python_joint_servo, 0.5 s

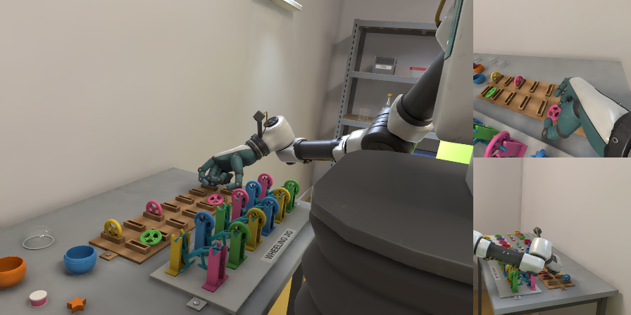R joints 18 39 50 -88 67 150, 487 -349 48, -9 68 -72, 100 5 -8, 32, tips 15 14 108, 16 80 109, 6 44 74, -10 40 66, -21 39 59. Torso joints 370. Base. Camera 93 383 359, 41 -87 -26, -89 -45 10
arm.servo_j([0.317, 0.674, 0.876, -1.536, 1.168, 2.625])
arm.gripper.move(0.032)
arm.move_thumb(0.015, 0.014, 0.108)
arm.move_index(0.016, 0.080, 0.109)
arm.move_middle(0.006, 0.044, 0.074)
arm.move_ring(-0.010, 0.040, 0.066)
arm.move_little(-0.021, 0.039, 0.059)
torso.move(0.370)
base.move(0.000, 0.000, 0.000)

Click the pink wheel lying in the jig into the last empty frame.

arm.servo_j([0.336, 0.644, 0.803, -1.542, 1.158, 2.561])
arm.move_middle(0.006, 0.044, 0.075)
arm.move_ring(-0.010, 0.040, 0.067)
